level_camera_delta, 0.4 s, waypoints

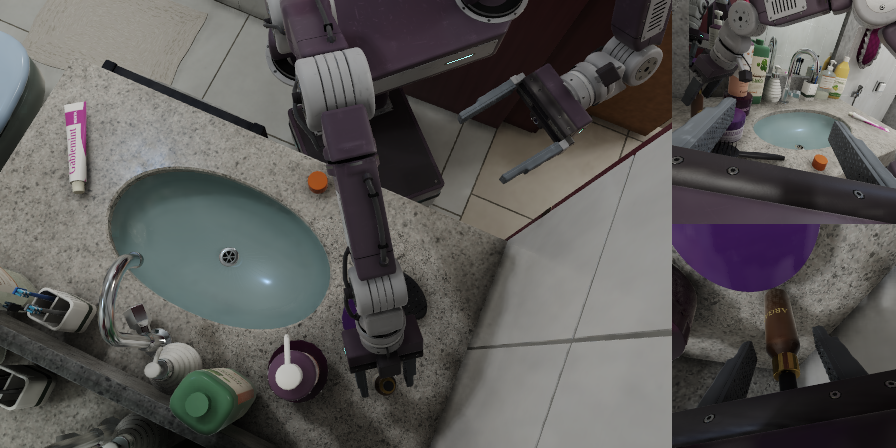R 85 918 -37, 11 87 -49, 97 0 23, 64. L 235 772 319, -85 11 -51, -51 0 86, 104. Camera 1005, 0 97 24, 100 0 0

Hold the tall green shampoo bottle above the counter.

R496466518500500500500 L480502488
